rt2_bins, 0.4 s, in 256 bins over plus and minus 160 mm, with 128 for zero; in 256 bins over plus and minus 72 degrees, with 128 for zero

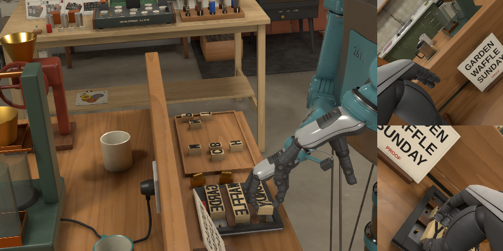R 372 17 51, 11 -1 -99, 98 -19 11, 31, tips 15 23 125, 21 69 125, 4 69 125. L 416 340 312, 0 0 -100, -97 26 0, 96, tips 15 12 123, 21 -106 124, 4 -106 125. Base. Camera 834 1122 853, -23 -87 -44, -96 28 -5

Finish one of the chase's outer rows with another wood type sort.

0 126 128 122 129 131 128 212 128 128 128 128 128 128 128 128 128 128 128 128 128 128 128 0 128 128 128 128 128 128 128 128 128 128 128 128
